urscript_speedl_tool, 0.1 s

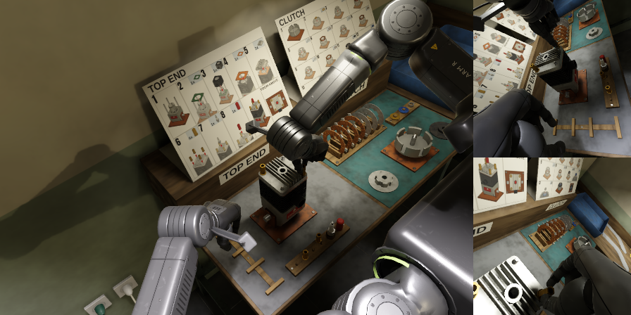R 100 705 627, 0 100 0, 55 0 83, 3, tips 15 34 125, 16 60 126, 7 45 63, -11 43 56, -22 42 50. L -82 695 420, 0 100 0, -37 0 -93, 13, tips 15 -27 124, 15 -67 126, 7 -43 74, -10 -40 66, -21 -39 60. Base. Camera 1787, -7 72 69, 100 10 0

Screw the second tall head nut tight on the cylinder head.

speedl(in_tool([0.005, 0.003, 0.000, -0.05, -0.03, -2.02]), a=5) # right
rq_move(241) # right
set_thumb([0.000, 0.000, 0.000]) # right
set_index([0.000, 0.000, 0.000]) # right
set_middle([0.000, 0.000, 0.000]) # right
set_ring([0.000, 0.000, 0.000]) # right
set_little([0.000, 0.000, 0.000]) # right
speedl(in_tool([0.000, 0.000, 0.000, 0.00, 0.00, 0.00]), a=5) # left
rq_move(222) # left
set_thumb([0.000, 0.000, 0.000]) # left
set_index([0.000, 0.000, 0.000]) # left
set_middle([0.000, 0.000, 0.000]) # left
set_ring([0.000, 0.000, 0.000]) # left
set_little([0.000, 0.000, 0.000]) # left
set_base([0.000, 0.000, 0.00])
